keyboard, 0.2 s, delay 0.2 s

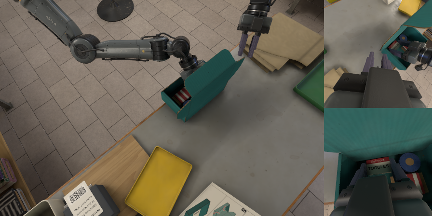R 133 698 378, 48 68 -56, -76 0 -65, 69. L 267 568 461, -18 71 -68, -97 -3 23, 24. Base. Camera 722, -6 91 41, 100 6 0

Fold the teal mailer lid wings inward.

R> z15
